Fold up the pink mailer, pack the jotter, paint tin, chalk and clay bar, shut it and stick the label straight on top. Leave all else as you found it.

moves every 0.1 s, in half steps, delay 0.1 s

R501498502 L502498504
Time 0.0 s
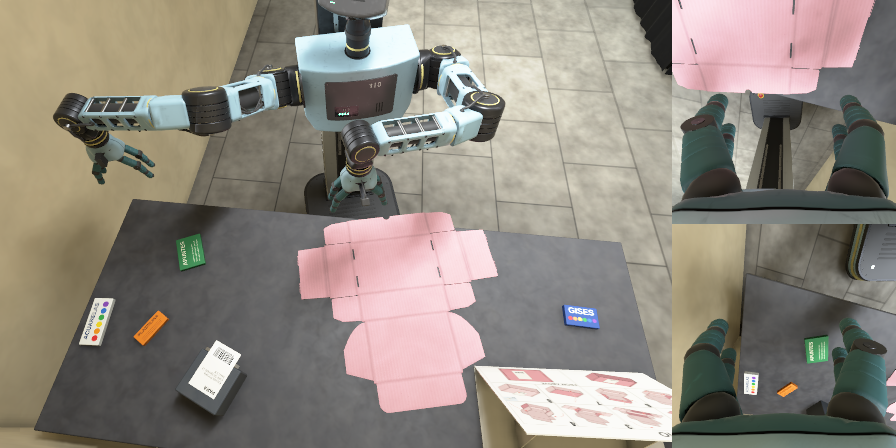C562 R350711408500600500599500514112t519434631i519566631m481566631r481434631e427651405 L509708381500600500401500486112t519566631i519434631m481434631r481566631e579666410

R501494502 L502494504
R502482504e500486500 L501484502e497486499
R502466504e500470500 L501468502e497470499
R504450503e500454500 L502452504e497454499
R504436503e500448500 L502438504e496446502
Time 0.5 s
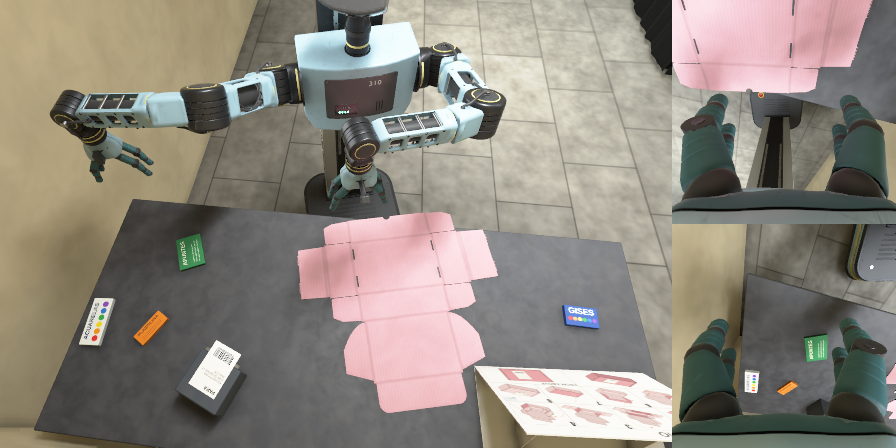C562 R350706408500600500599500514112t519434631i519566631m481566631r481434631e427647405 L509703381500600500401500486112t519566631i519434631m481434631r481566631e579661410

R503436501e500448500 L504438503e496444502
R501442502e498450501 L503442501e497448499
R501448502e497450499 L501448502e497450499
R502446504e497448499 L501446502e497448499
R502444504e500446500 L502444504e497446499
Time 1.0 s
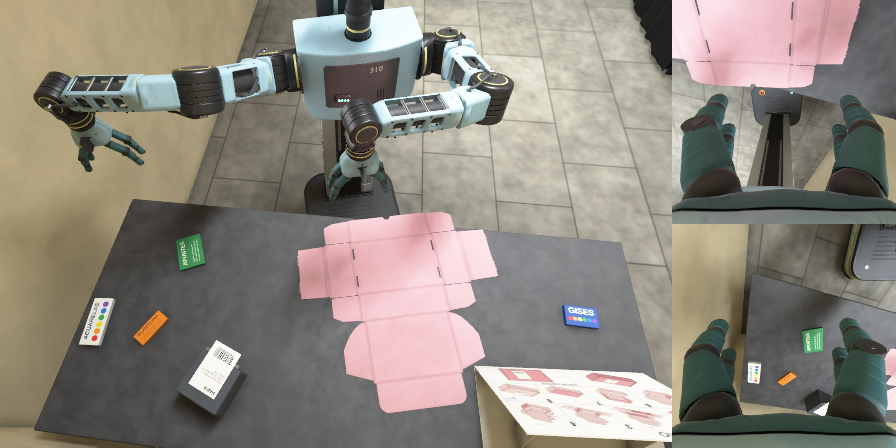C562 R350694407500600500599500514112t519434631i519566631m481566631r481434631e427636406 L509691381500600500401500486112t519566631i519434631m481434631r481566631e578650410

R502444504e500448500 L502444504e498446501
R502448504e499450498 L502448504e497448499
R501448502e499450498 L502450504e499448498
R501454502e498450496 L503456501e499450498
R503466501e499460498 L503468501e499462498
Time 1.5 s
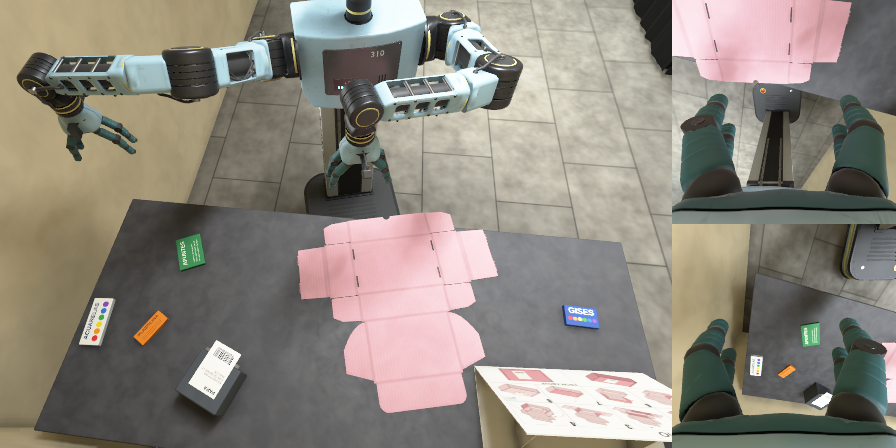C562 R350684408500600500599500514112t519434631i519566631m481566631r481434631e427627405 L509681381500600500401500486112t519566631i519434631m481434631r481566631e578641410

hold
L502494504
hold
hold
R466476522510498522500t500509500i500491500m500491500r500509500 L467508520519502531500t500490500i500510500m500510500r500490500
R432454543522494543500t500512500i500488500m500488500r500512500 L433516536538502562500t500488500i500512500m500512500r500488500
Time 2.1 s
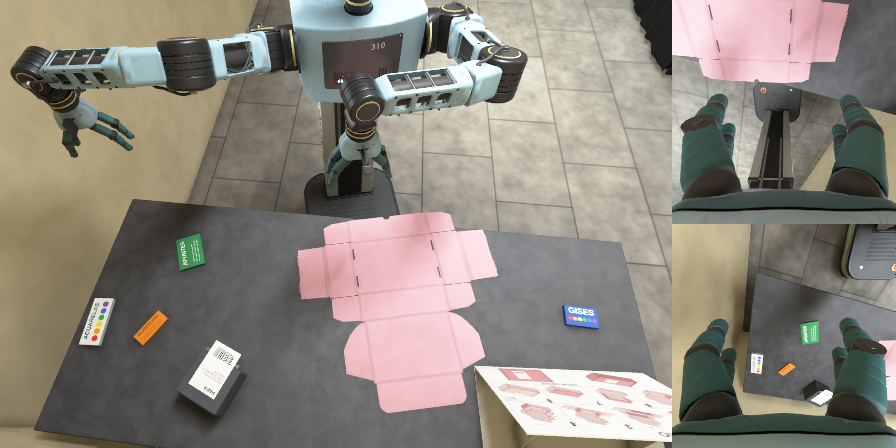C562 R350681407500600500599500514112t519434631i519566631m481566631r481434631e427622405 L509678381500600500401500486112t519566631i519434631m481434631r481566631e579636410

R408430554533492557500t500511500i500489500m500489500r500511500 L411508542550498587500t500489500i500511500m500511500r500489500
R406414553538490562500t500511499i500490499m500490499r500510499 L410492533553490594500t500489500i500511500m500511500r500489500
R412400548540488563500t500511500i500489500m500489500r500511500 L415470518552482597500t500489500i500511500m500511500r500489500
R418388543543486564500t500511500i500489500m500489500r500511500 L427452499549472596500t500489500i500511500m500511500r500489500
R427374532543484564500t500512500i500489500m500489500r500511500 L443438474548462592500t500489500i500511500m500511500r500489500
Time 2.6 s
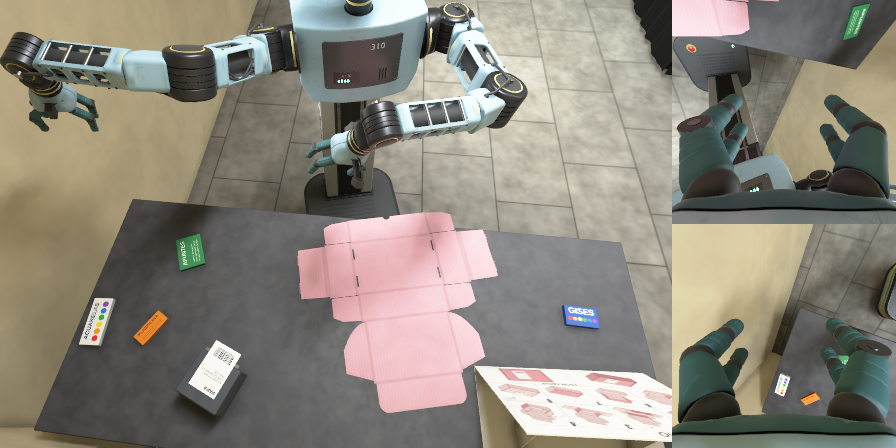C562 R333667417465592521593530523081t519452631i519550631m481550631r481450631e428625403 L491678388449581530414455476081t519548631i519451632m481451632r481549631e584654407

R438364523545484563500t500511500i500489500m500489500r500511500 L461430450548454588500t500489500i500511500m500511500r500489500
R451356508547484562500t500505500i500490500m500490500r500510500 L482430424545446583500t500496500i500510500m500510500r500490500
R461350496549482561500t500504500i500496500m500496500r500504500 L503434402545440576500t500496500i500504500m500504500r500496500
R474346481550482560500t500501500 L526446382546432569500t500499500
R486342471551482558500t500507499i500491499m500491499r500509499 L547460365547428562500t500492499i500509499m500509499r500491499
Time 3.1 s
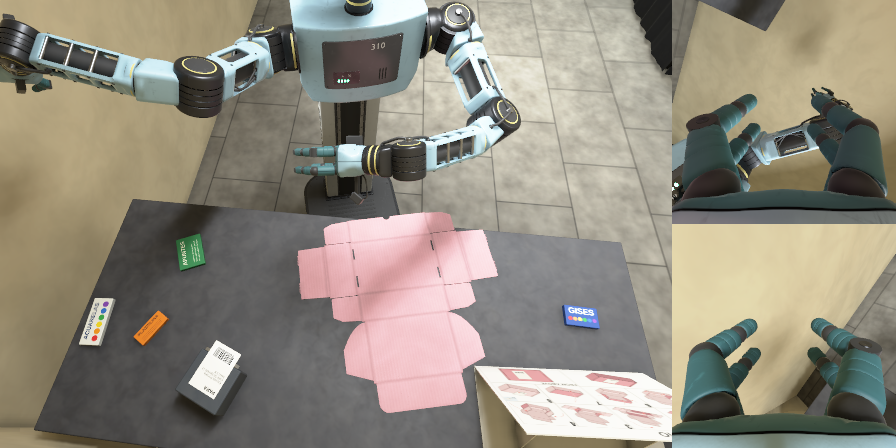C562 R319639422429558540570554547054t519465631i519535631m481535631r481465631e431631399 L481664377406525524466432435055t519536631i519465632m481465632r481535632e589674411

R501340455553482557500t500501500i500499500m500499500r500501500 L571480354547424553500t500499499i500501499m500501499r500499499
R513340443553480557500t500506499i500490498m500490498r500510498 L592500348550420545500t500493499i500511498m500511498r500489498
R526344428555480556500t500498500i500502500m500502500r500498500 L611524351553418537500t500502500i500498500m500498500r500502500
R541348417555480556500i500502500m500502500r500498500 L628544354554418530500
R554356404555482556500 L640568366557420522500
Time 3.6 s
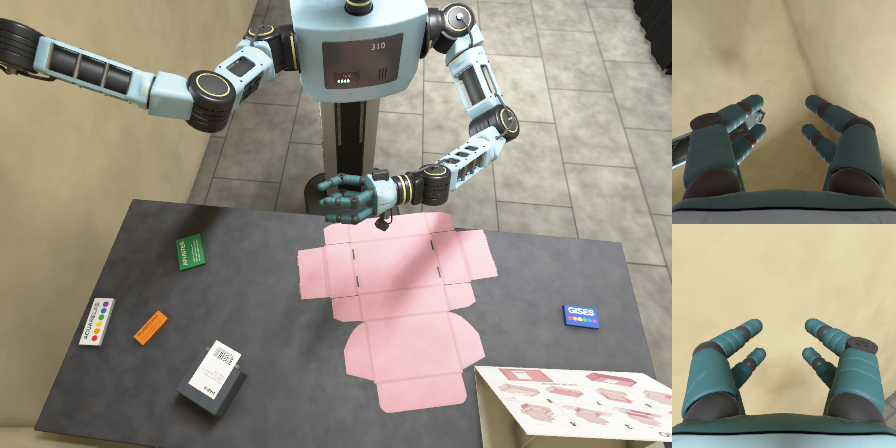C562 R318605412409510541540552576043t519470631i519529631m481529630r481471631e434637395 L494660346404490472529458414042t519529631i519471630m481471630r481529630e595685417

R566364392557480555500 L648586382559422517500
R578374379557482555500 L657604402561424511500r500501500
R590384372557482555500 L666618420564426505500
R602398364557482555500 L675630445569430501500
R613414359556480553500 L679638467573436497500
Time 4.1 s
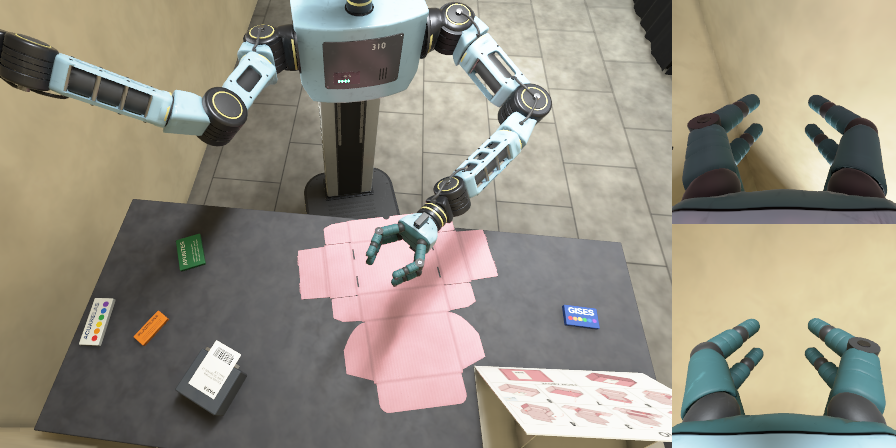C562 R331576388411461523514526596049t519467631i519533631m481533631r481467631e437645393 L523679320433504426574498433050t519533631i519467631m481467631r481533631e609668419

R625428353556482553500 L672642495576442493500
R630444353555482552500 L657636519575450491500
R610464378545486543500 L623606531563460493500
R586482409533488533500 L589574534550472494500
R566490434525492526500 L560552534540482495500e464446493
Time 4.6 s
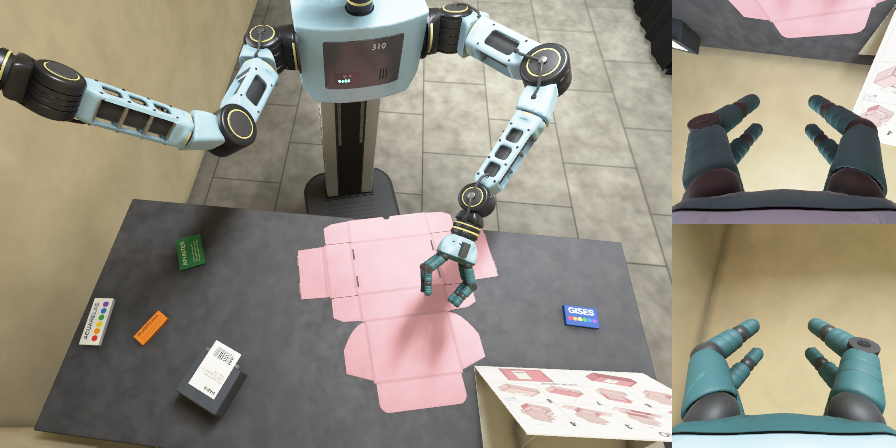C562 R356561355431429488498486599049t519467631i519533631m481533631r481467631e439655391 L557710318467551420594520474050t519533631i519467631m481467631r481533631e607639419

R558494444522492523500 L547544535533486495500e480472496
R557494447521494521500 L543544535532488498500e493490499
R560496445521492521500 L542544538532488498500e504500503
R569500439524492522500 L539546546536490501500e511506506
R573506435524492524500 L536548558538492502500e526518512
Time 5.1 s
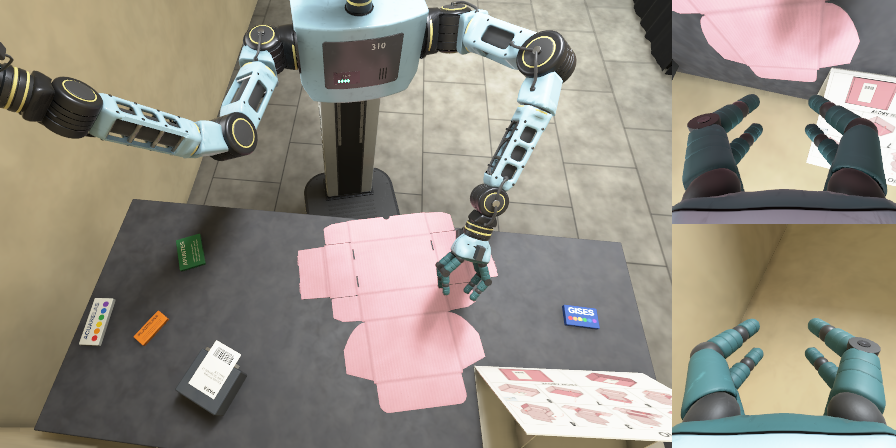C562 R367560342442422474497471596049t519467631i519533631m481533631r481467631e439658391 L567719324476568431597522487050t519533631i519467631m481467631r481533631e606637420

R579508432525492526500 L535548565541494503500e542538520
R590516423529490528500 L535550579548494504500e556556529
R618528403538488538500 L541552602560496505500e565572540
R644546384544484546500 L541548611562498509500e559572541
R662566375548482550500 L530530583545500507500e537550527
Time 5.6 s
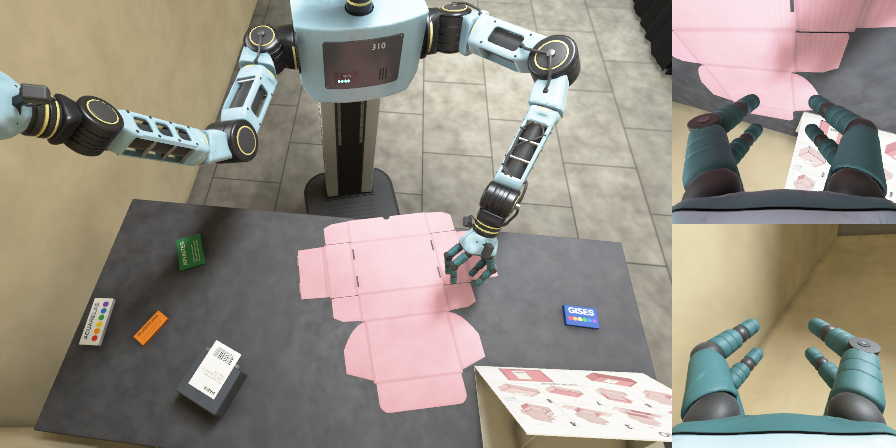C562 R385562325459421455498451587049t519467631i519533631m481533631r481467631e438662392 L576730338478586454597525501050t519533631i519467631m481467631r481533631e615644424

R668584377550482554500 Le517530512
R667602384551480553500 L503502516509500500500
R663616395550480554500 L500500504
R662630407550480554500
R660640418548478555500e468508511
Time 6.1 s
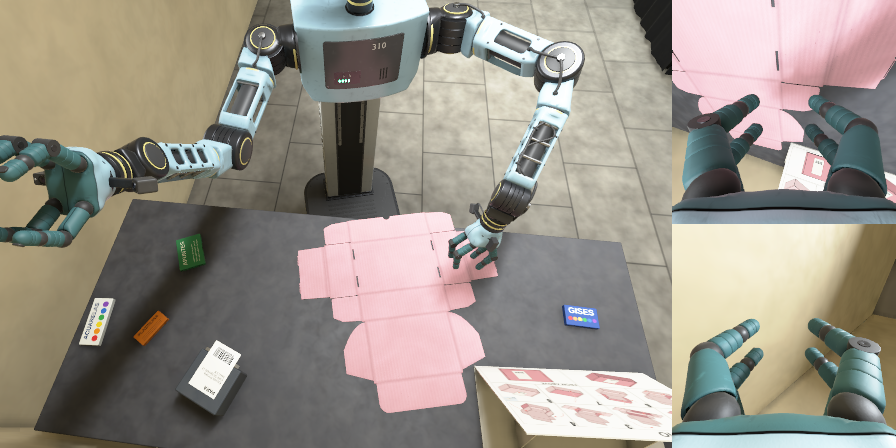C562 R420580298494434425511425565049t519467631i519533631m481533631r481467631e434669394 L579734349476593472596526506050t519533631i519467631m481467631r481533631e620650428

R656652432548478555500
R648660444548478555500
R641668456546476556500
R636674469546476556500
R627680483546474556500
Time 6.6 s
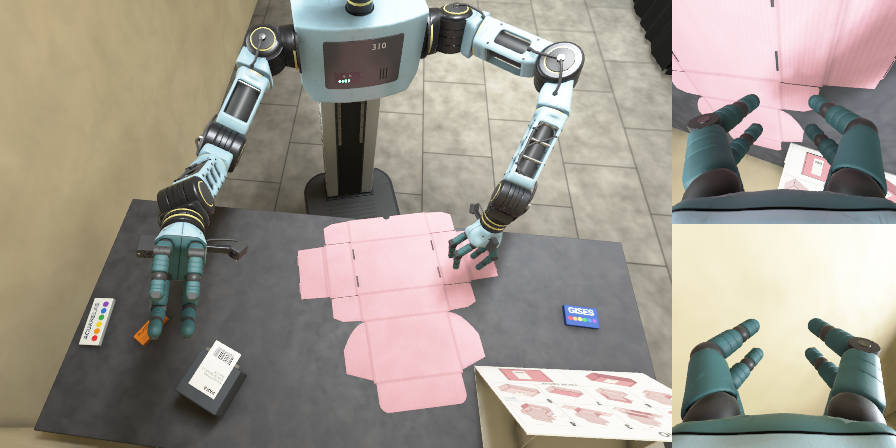C562 R452613281526468409535415540049t519467631i519533631m481533631r481467631e430672396 L580734349476593472596526506050t519533631i519467631m481467631r481533631e620650428

R617684496545474554500
R608686509545474554500
R600688520543472555500
R588690532542472553500
R577688541542472553500
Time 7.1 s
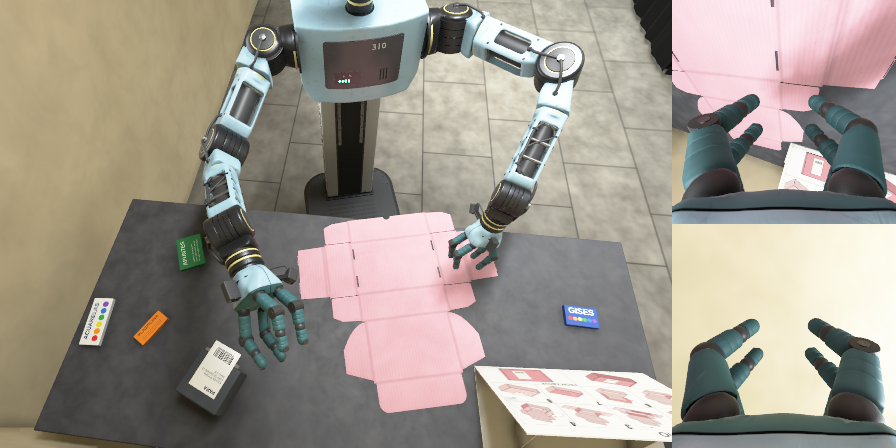C562 R477653279546512412561424521049t519467631i519533631m481533631r481467631e431674396 L580734349476593472596526506050t519533631i519467631m481467631r481533631e620650428

R565686554542472551500
R556684562542472551500
R545680572543472550500
R532674578543472550500
R521670587543470549500
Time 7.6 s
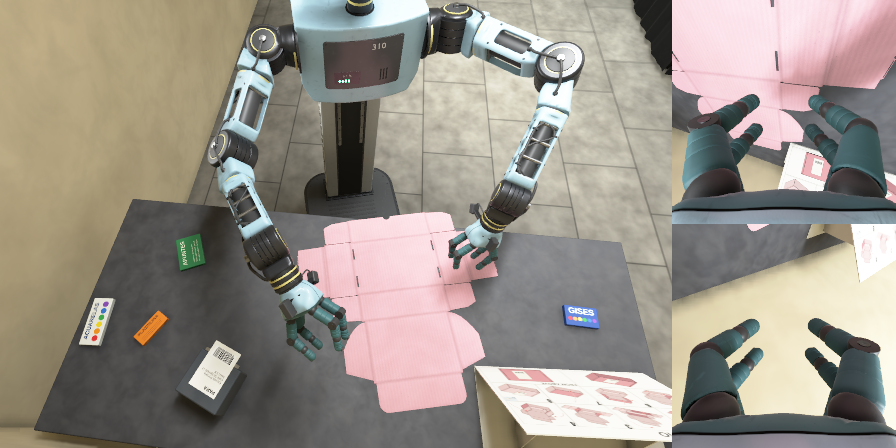C562 R492698291548559435584448515049t519467631i519533631m481533631r481467631e436679396 L580734349476593472596526506050t519533631i519467631m481467631r481533631e620650428

R511662594543470549500
R501656601543470549500
R494632591537474542500
R493582561524482528500
R495538531
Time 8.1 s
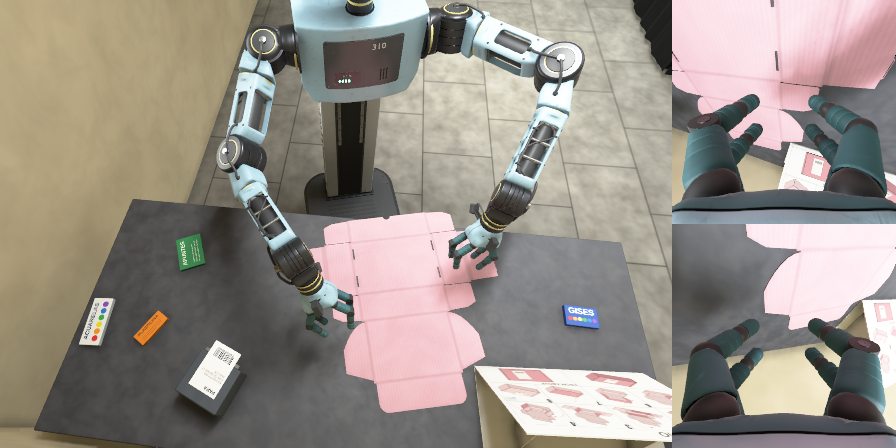C562 R494729309536586463593470521049t519467631i519533631m481533631r481467631e439683397 L580734349476593472596526506050t519533631i519467631m481467631r481533631e620650428

hold
hold
hold
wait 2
R499496503 L497498504
R498496505 L498496505
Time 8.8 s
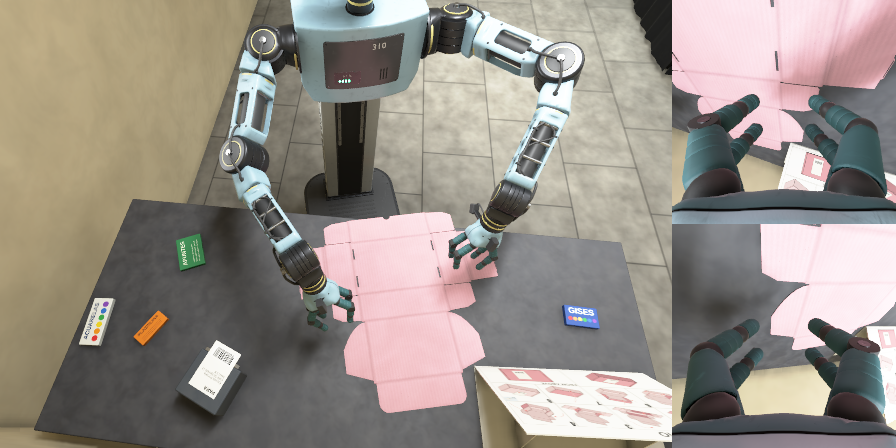C562 R494734312532590470594475523049t519467631i519533631m481533631r481467631e440684397 L580734349476593472596526506050t519533631i519467631m481467631r481533631e620650428

hold
hold
hold
hold
B500502498
B500511491
